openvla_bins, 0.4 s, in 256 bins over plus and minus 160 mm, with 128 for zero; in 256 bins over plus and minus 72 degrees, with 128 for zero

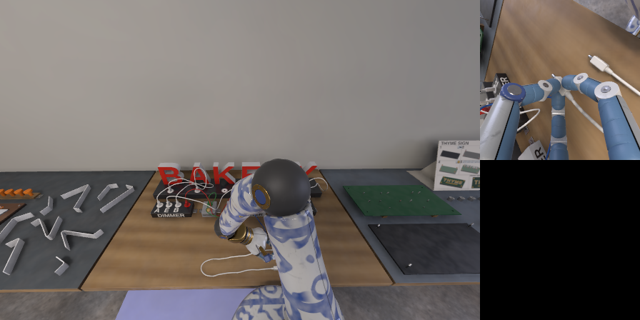R 138 349 629, 74 53 42, -67 62 41, 6, tips 0 -8 144, 12 4 145, -12 4 145. Base. Camera 717, 0 -82 -58

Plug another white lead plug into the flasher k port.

171 85 136 131 124 167 0 128 134 124 121 124 122 136 124 122 128 128 128
